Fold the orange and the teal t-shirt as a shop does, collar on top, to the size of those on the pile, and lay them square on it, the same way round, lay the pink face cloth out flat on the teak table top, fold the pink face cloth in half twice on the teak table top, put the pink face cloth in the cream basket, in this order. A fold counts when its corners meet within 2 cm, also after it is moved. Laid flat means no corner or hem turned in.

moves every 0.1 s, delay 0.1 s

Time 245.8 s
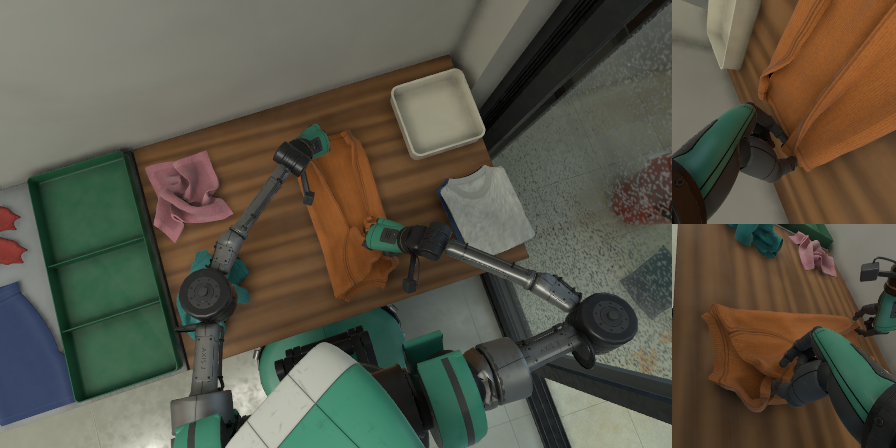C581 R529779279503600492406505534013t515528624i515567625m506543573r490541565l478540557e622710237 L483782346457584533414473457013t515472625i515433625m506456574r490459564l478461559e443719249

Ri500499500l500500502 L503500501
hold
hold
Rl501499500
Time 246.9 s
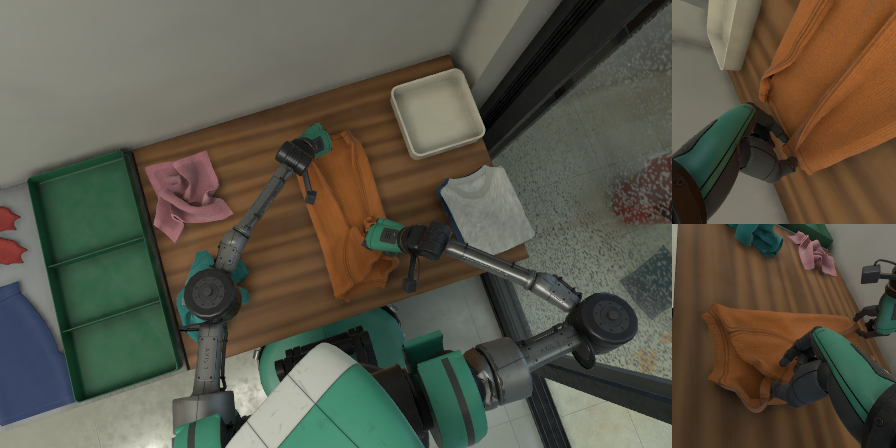C581 R529778279503600492406505534013t515527624i515566625m506544574r490540566l479539559e623710236 L484782347457584533414473457013t515473625i515434626m506456574r490460566l478461559e447719250

R513475506502493502500 L518498505
R508482504502494501500 L508499501501500500500
R502492501501497500500
hold
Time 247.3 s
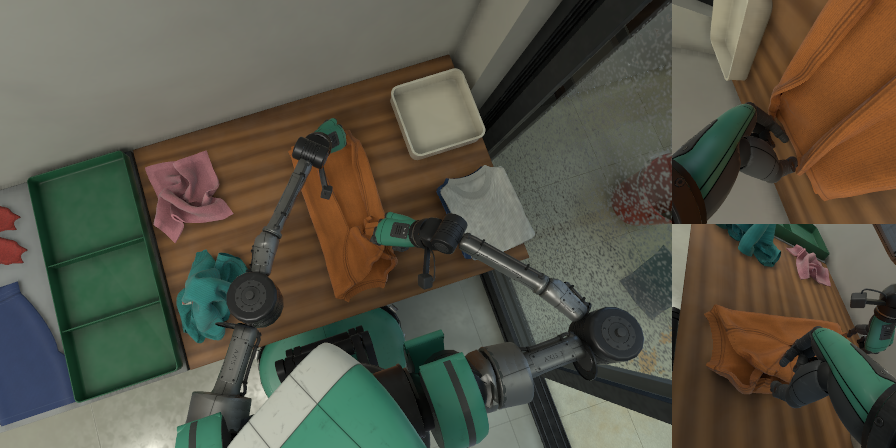C581 R534770281501600494404503528013t515527624i515566625m506544574r490540566l479539559e624711231 L493781349457584533414473458013t515473625i515434626m506456574r490460566l478461559e464719248

hold
hold
hold
hold
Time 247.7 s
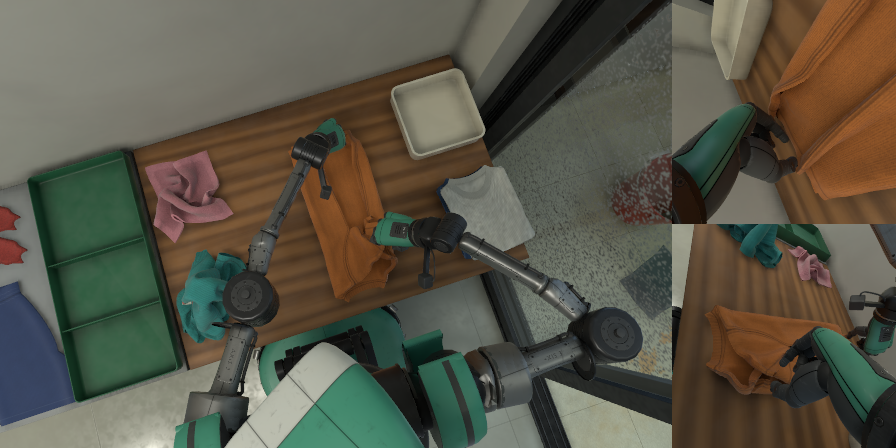C581 R533769281502600494404503527013t515527624i515566625m506544574r490540566l479539559e624711231 L492781349457584533414473457013t515473625i515434626m506456574r490460566l478461559e463719248

L500500499
hold
hold
L500499499
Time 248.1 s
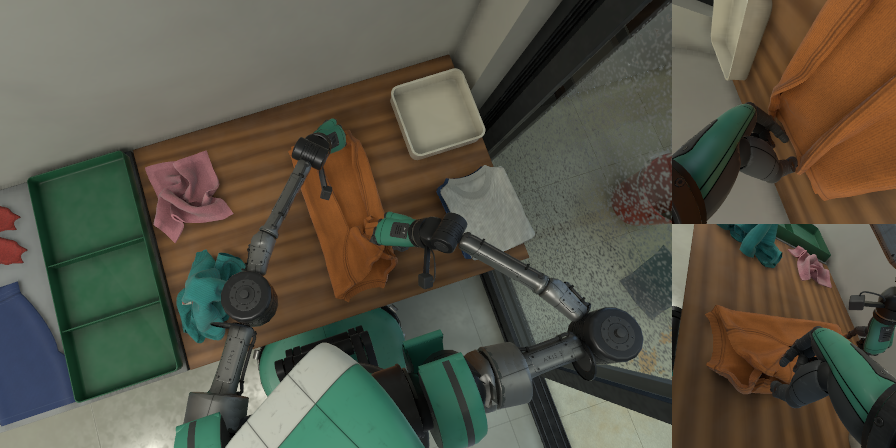C581 R533769281502600494404503527013t515527624i515566625m506544574r490540566l479539559e624711231 L492781349457584533414473457013t515473625i515434626m506456574r490460566l478461559e462719248

hold
hold
R504496506501498500500 L500492498499501497500
R508493512501496501500 L499484495499502494500
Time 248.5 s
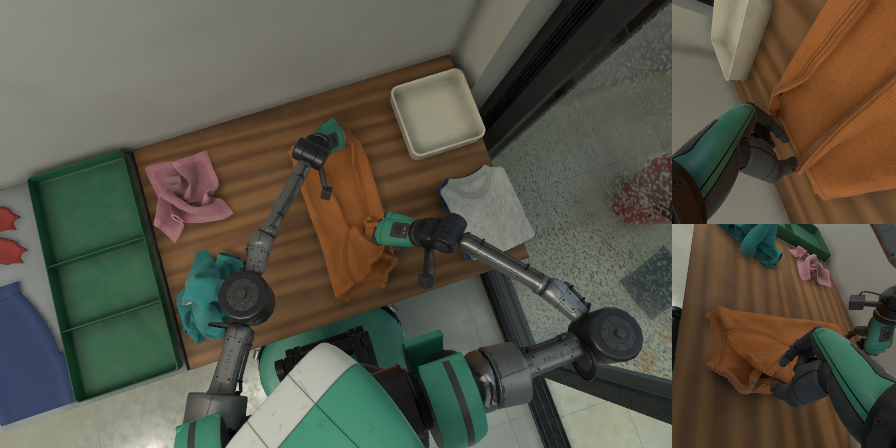C581 R533769281502600494404503527013t515527624i515566625m506544574r490540566l479539559e624711231 L492781349457584533414473457013t515473625i515434626m506456574r490460566l478461559e461719248

R511490518502494501500 L497477491499503491500
R511489522503492501500 L496475487499504489500
R511488527503491501500 L496474483497503489500
R510489530503491501500 L495474479496501490500
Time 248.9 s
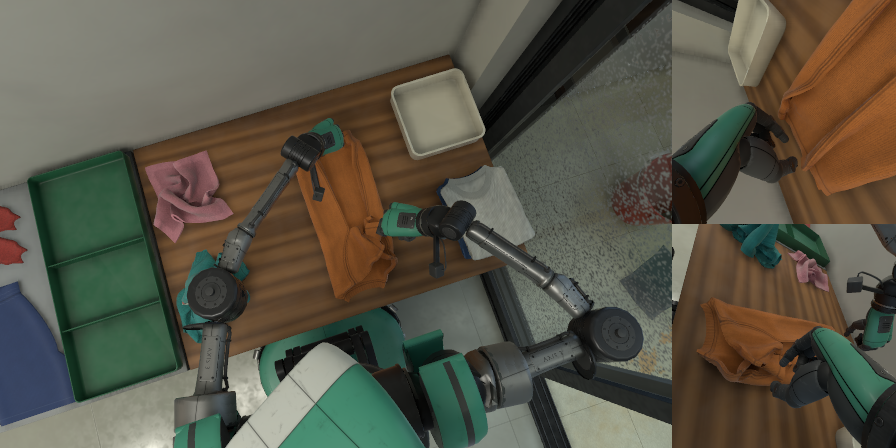C581 R537766288501600497402501520013t515527624i515566625m506544574r490540566l479539559e624711232 L492774346468588534410482461013t515473625i515434626m506456574r490460566l478461559e445717250

R507490534504490501500 L492474474495499491500
R505491538506490501500 L487475468494497491500
R502491542506490501500 L482476461493496491500
R500492544506490501500 L478479456493496492500e449494480
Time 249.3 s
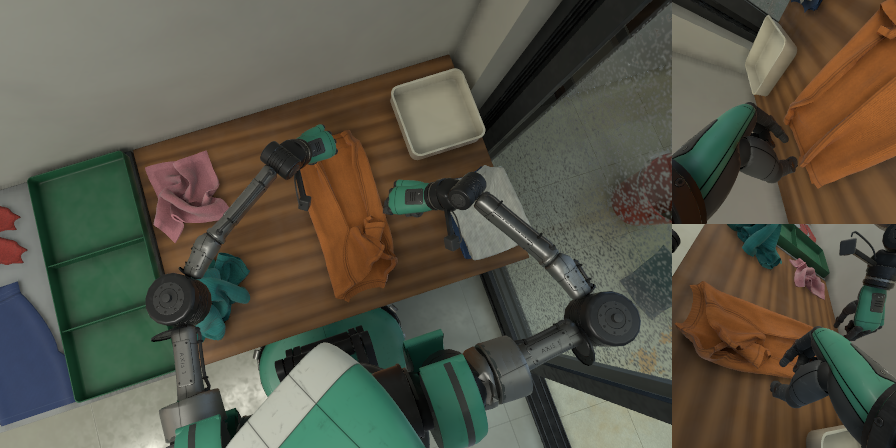C581 R540762301499600503400499506013t515527624i515566625m506544574r490540566l479539559e621707240 L490764336479593529408492461013t515473625i515434626m506456574r490460566l478461559e427715247

R498494544506490501500 L475481452493497492500e449495475
R496495544506491501500 L473484450493497493500e451497470
R495496542505492501500 L473487451493497493500e455500467
R493497539505493501500 L474491453494497494500
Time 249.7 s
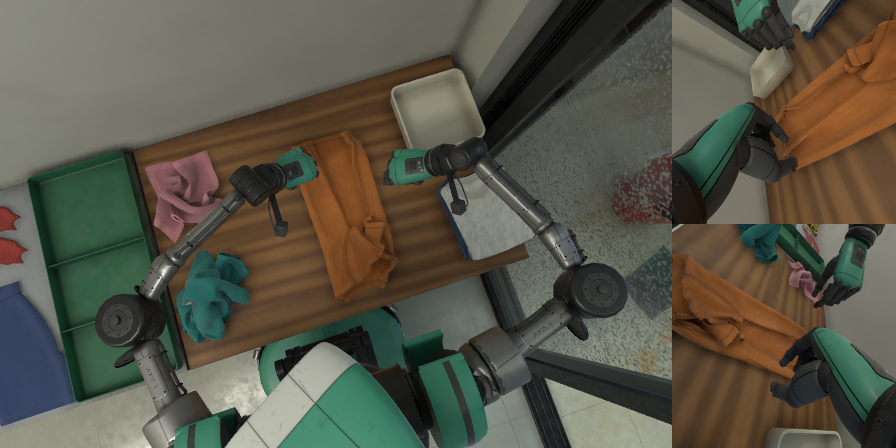C581 R540759320497599511400498493013t515527624i515566625m506544574r490540566l479539559e614703253 L480756317489597521410498457013t515473625i515434626m506456574r490460566l478461559e407714237

R493499534504494501500 L476494458495497495500
R493499528503495501500 L480496465496498496500
R496500516502497500500 L488498478497499497500
R499500506 L496499491498499499500
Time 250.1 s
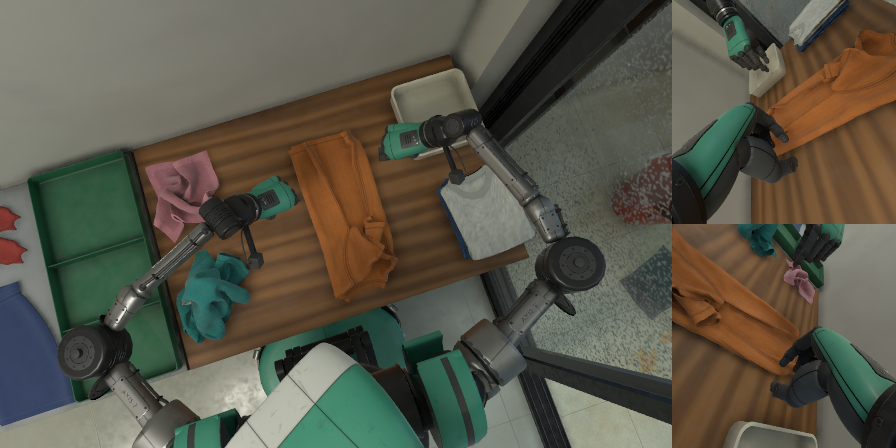C581 R537758334494599515401497484013t515527624i515566625m506544574r490540566l479539559e605701263 L471753300495599515411503454013t515473625i515434626m506456574r490460566l478461559e393714224

hold
hold
hold
hold
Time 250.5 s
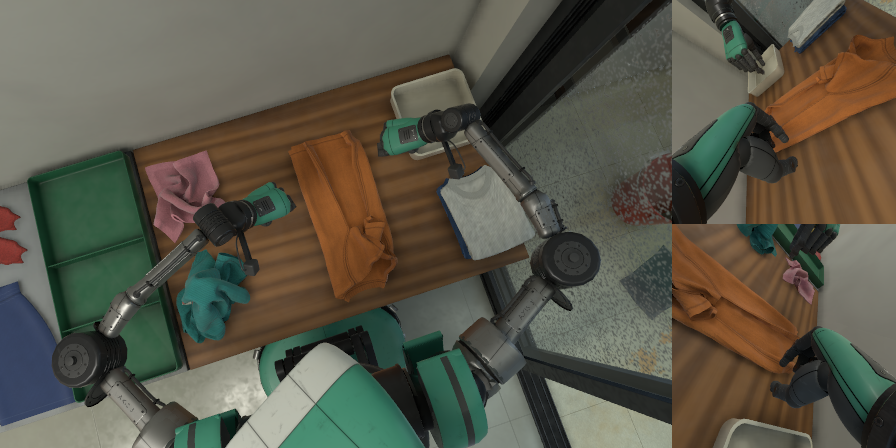C581 R537758336495599516402498483013t515527624i515566625m506544574r490540566l479539559e604701264 L470753298496599513412503453013t515473625i515434626m506456574r490460566l478461559e391714223

L499500500
L499500501
hold
hold
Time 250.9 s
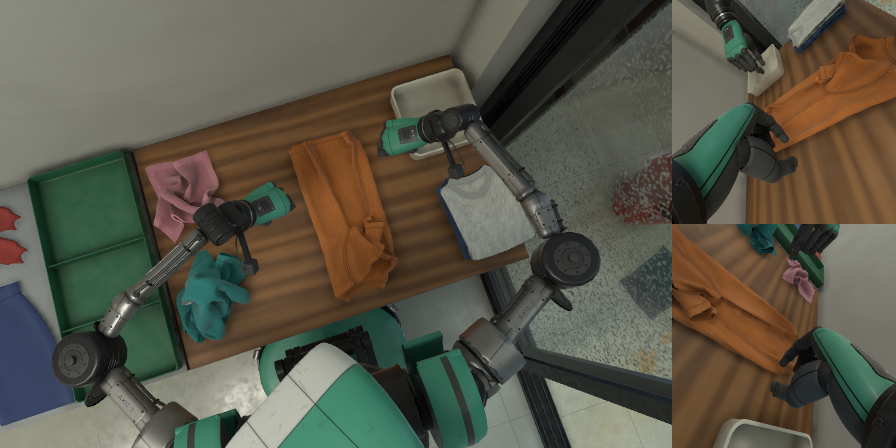C581 R537758336495599516402498483013t515527624i515566625m506544574r490540566l479539559e604701264 L470753298496599513412503453013t515473625i515434626m506456574r490460566l478461559e391715223

hold
R495501502501500500500t500497500i500503500 L512500499499501500500t500502500i500498500
R489503505502499500500e493497506 L525501498t500503500i500497500
R484505507502498501500t500498500e490497508 L537502497498502499500
R483507509502498501500 L542503497498502499500
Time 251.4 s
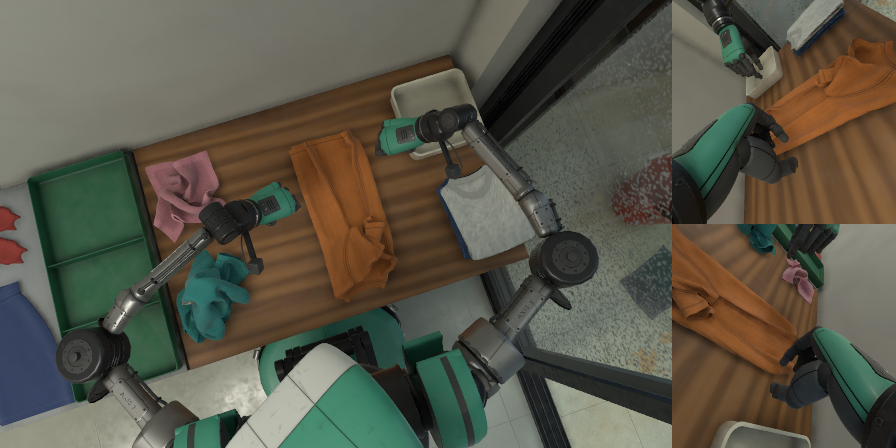C581 R535759336495598517402498482016t515525624i515568625m506544574r490540566l479539559e603701265 L474753298496599512411502454015t515474625i516432626m506456574r490460566l478461559e393715225

R481509509503498501500 L547506496497502499500e525499524
R479510510504498500500 L550509496497502499500
R479511510504498500500 L551512496497502499500
R479512510504498501500 L551514496497502499500
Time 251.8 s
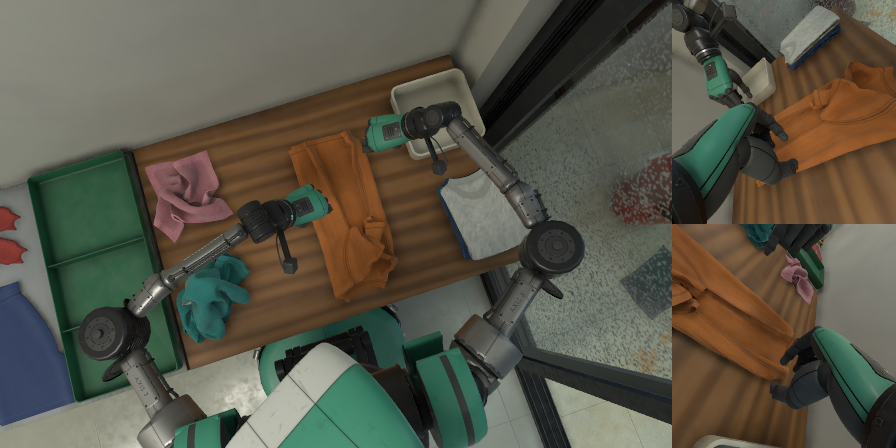C581 R527762340493598521402498479017t515524624i515569625m506544574r490540566l479539559e597701270 L493756297497600508410501456017t515476625i516431626m506456574r490460566l478461559e403715235

R480514509503498501500 L549516496497502499500
R481514508504498501500 L547516497497502499500e535506518
R484514508503498501500 L542518497497502499500e532506514
R486514506503498500500 L537520497498502499500
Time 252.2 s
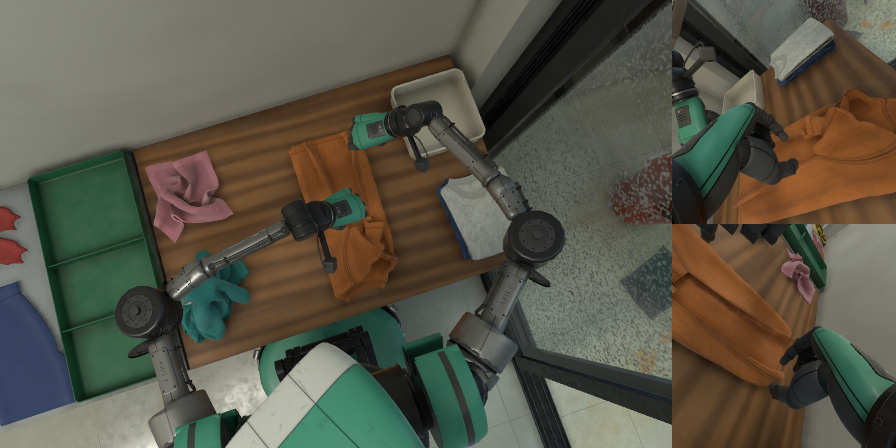C581 R519767345492596525403498477017t515524624i515569625m506544574r490540566l479539559e591704274 L513762295499600503409500459017t515476625i516431626m506456574r490460566l478461559e418718243

R488513506503498500500 L532522497499501499500
R489513504503498500500 L527522497499501499500
R492511504 L521520498
R494510502501499500500 L516517499499500499500
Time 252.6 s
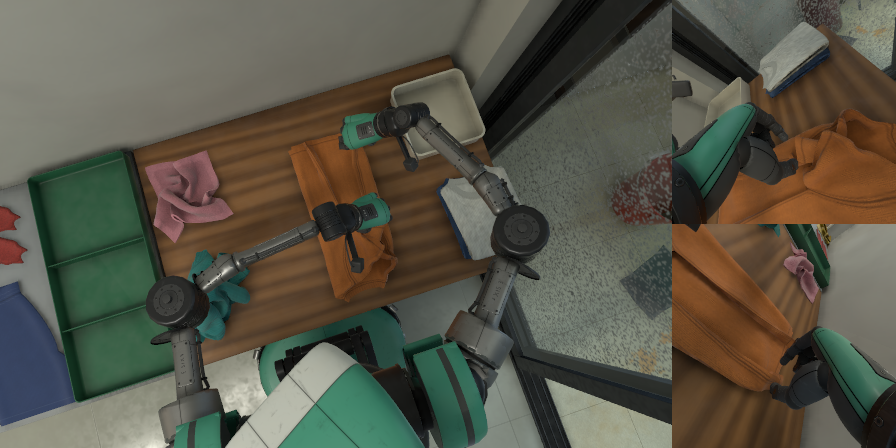C581 R514773347491595528404499474017t515524624i515569625m506544574r490540566l479539559e586707277 L526771294500600500408500460017t515476625i516431626m506456574r490460566l478461559e429722246

L509510499
R499502500
L500500500
hold
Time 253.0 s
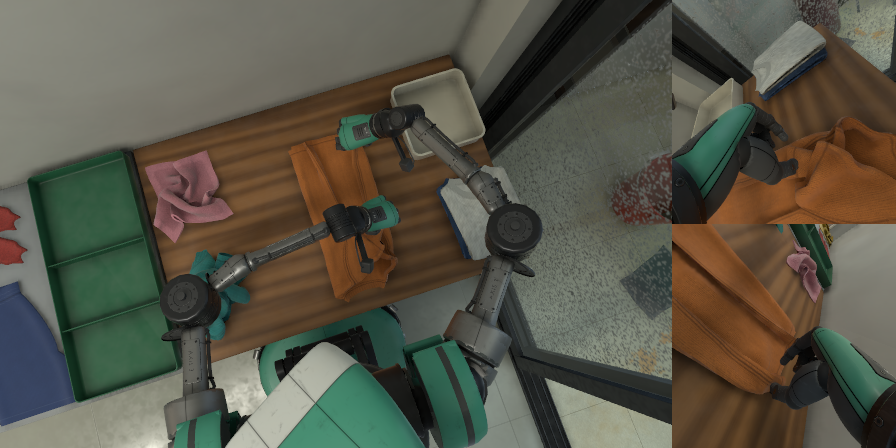C581 R512776348491595529404499473017t515524624i515569625m506544574r490540566l479539559e585708278 L531776294500600499408500461017t515476625i516431626m506456574r490460566l478461559e433724247

hold
R500507500e497501502 L500507500
R499514501e495504502 L499514501
R498519502e493508503 L499519501
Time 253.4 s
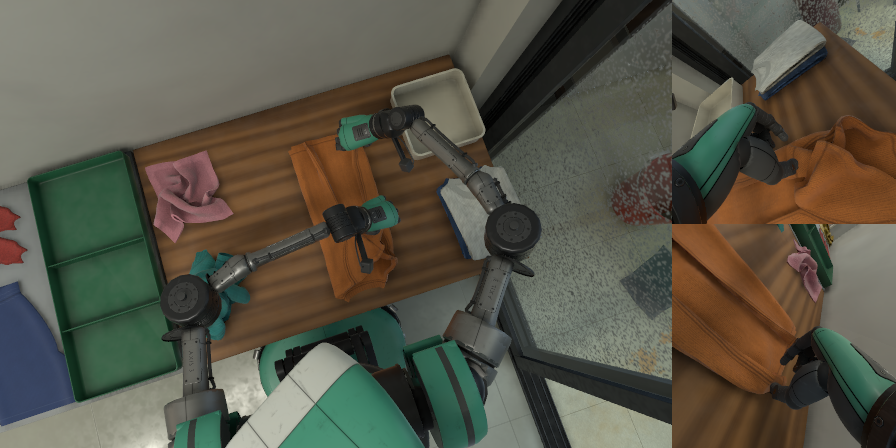C581 R512777348491595529404499473017t515524624i515569625m506544574r490540566l479539559e584708278 L531778294500600500408500460017t515476625i516431626m506456574r490460566l478461559e433725247

R499518502e494509502 L499518502
R499512501e496506501 L500512501
hold
R500500499
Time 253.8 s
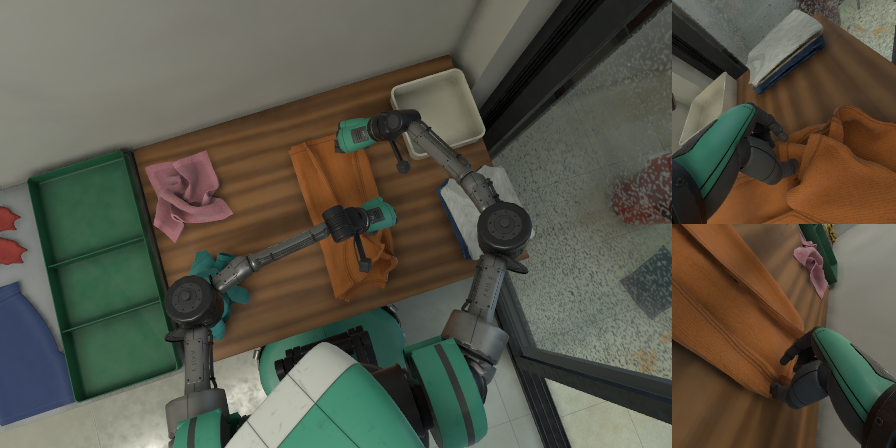C581 R512783349491595529404499473017t515524624i515569625m506544574r490540566l479539559e582711279 L530784295500600499408500460017t515476625i516431626m506456574r490460566l478461559e434728246

hold
hold
hold
R502500500t500505500i500496500 L499499499t500494500i499505500
R503499500i500495500 L498499498
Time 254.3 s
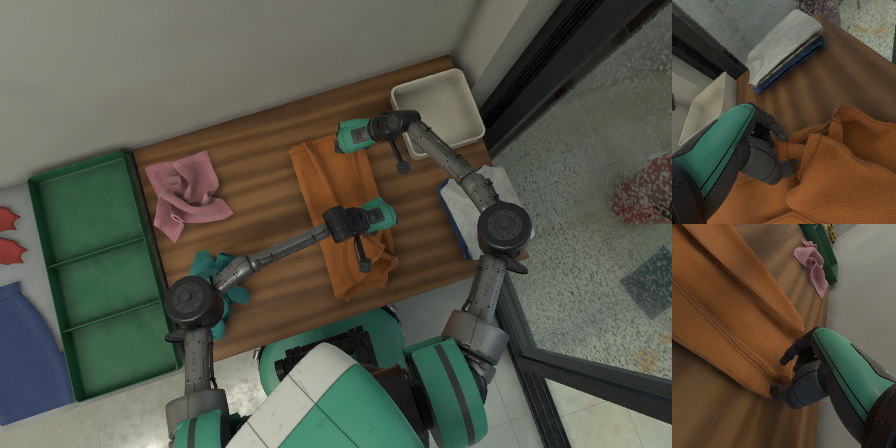C581 R512784349491595529404499473017t515524624i515569625m506544574r490540566l479539559e582711279 L530784294500600500408500460017t515475625i516431626m506456574r490460566l478461559e434728246

R503499501t500505500i500495500 L497500498t500494500i500506500
R503499501t500504500i500495500 L496500499t500495500i501506500
R503500501t500504500i500495500 L496500499t500495500i501506500
R504500501t500504500i500495500 L496499498t500495500i501506500
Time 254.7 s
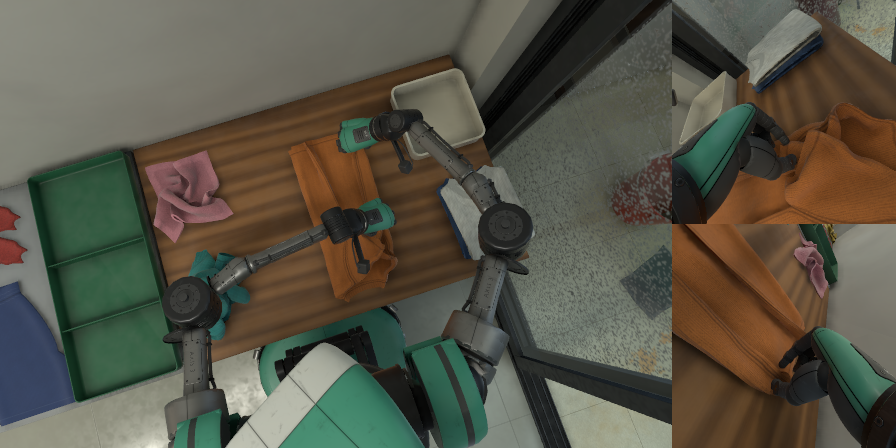C581 R513783349491595529404499473008t515531624i516563626m506544574r490540566l479539559e582711279 L529784294500600500408500460006t515468625i516438626m506456574r490460566l478461559e433728246

R503500501t500504500i501494500 L497500498t500495500i501506500
R503499501t500504500i501494500 L497500498t500495500i501506500
R503499500t500504500i501494500 L497500498t500495500i501507500
R503499500t500504500i501494500 L497499498t500494500i501507499
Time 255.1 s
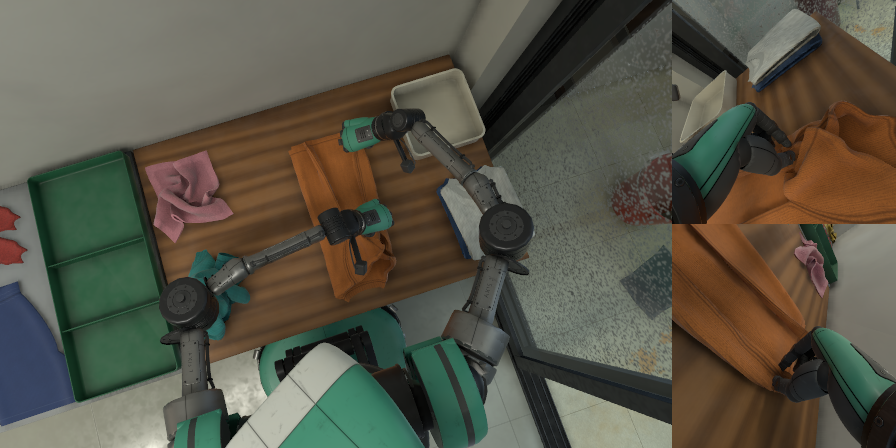C581 R514783350491595529404499473000t515535624i516556626m506544574r490540566l479539559e583712278 L528784293500600500408500460000t515463625i517444626m506456574r490460566l478461559e431728245

R502500500t500504500i501494499 Lt500492500i501508498
Rt500505500i501494499 L499500500t500492499i500504499
R501500500t500506499i501494498 Lt501490496i501510497m500500499r500500499
Rt499507499i500494498 L500500500t501482494i502518493m500500497r500500497l501500498
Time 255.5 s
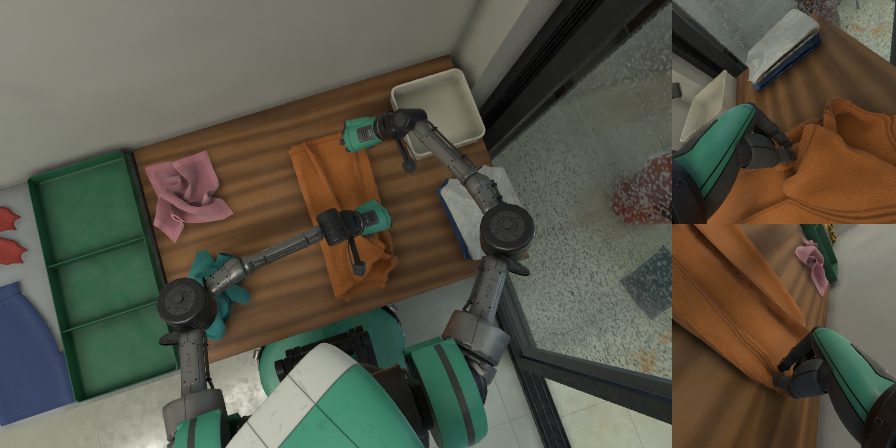C581 R515784350491595529404499473000t515537625i517553626m506544574r490540566l479539559e583712278 L527784293500600500408500460000t515462626i516445627m506456574r490460566l478461559e430728245

Rt500507498 Lt502478493i504521492
Rt501514496i502489496m500500498r500501498l500501498 Lm500500497r500500497l501499497
Rt502520493i503483493m500500497r500500497l500500497 Lm500500497r500500497
Rm500500497r500500497l501500497 Lm500500497l500500498
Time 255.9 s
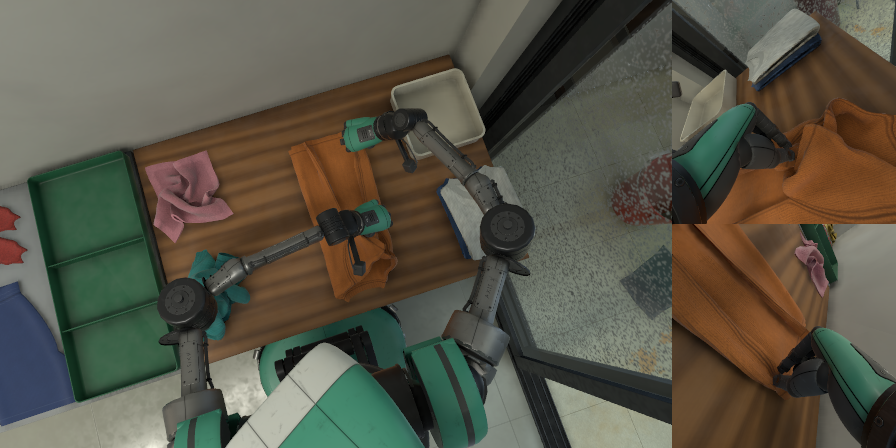C581 R515784350491595529404499473000t515537626i518551625m506544573r490540565l479539558e583712278 L527784293500600500408500460000t514461626i516446626m506456571r491460563l479460556e430728245

Rt502521493i502483493m500500497r500500497l501500498 Lm500500497r500500497l500500498
Rm500500497r500500497l501501498 Lm500500497l500500498
Rm500500497r500500497l500500498 Lm500500497r500500497l500499498
Rm500500497r500500497l500500498 Lm500500497l500499498
